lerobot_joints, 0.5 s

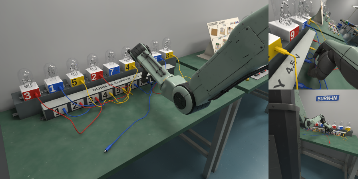R joints 38 27 77 -37 -87 89, 510 -489 41, 21 -15 -97, -58 -81 0, 12, tips 22 34 129, 23 79 130, 8 52 89, -13 48 79. Torso joints 645. Base. Camera 218 427 554, 33 -79 -51, -92 -39 0
{"j1.pos": 38.1, "j2.pos": 26.5, "j3.pos": 77.2, "j4.pos": -36.5, "j5.pos": -87.5, "j6.pos": 89.0, "grip.pos": 10, "thumb_x.pos": 22.2, "thumb_y.pos": 34.3, "thumb_z.pos": 128.9, "index_x.pos": 23.2, "index_y.pos": 78.6, "index_z.pos": 130.2, "middle_x.pos": 8.2, "middle_y.pos": 51.9, "middle_z.pos": 88.8, "ring_x.pos": -13.4, "ring_y.pos": 48.2, "ring_z.pos": 79.2, "t1.pos": 645.2, "forward.pos": 0.0, "left.pos": 0.0, "turn_left.pos": 0.0}

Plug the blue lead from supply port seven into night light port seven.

{"j1.pos": 38.4, "j2.pos": 24.0, "j3.pos": 82.6, "j4.pos": -36.4, "j5.pos": -89.8, "j6.pos": 87.0, "grip.pos": 11, "thumb_x.pos": 22.3, "thumb_y.pos": 34.4, "thumb_z.pos": 128.9, "index_x.pos": 23.3, "index_y.pos": 78.9, "index_z.pos": 130.1, "middle_x.pos": 8.2, "middle_y.pos": 52.9, "middle_z.pos": 89.9, "ring_x.pos": -13.4, "ring_y.pos": 48.7, "ring_z.pos": 78.9, "t1.pos": 645.2, "forward.pos": 0.0, "left.pos": 0.0, "turn_left.pos": 0.0}
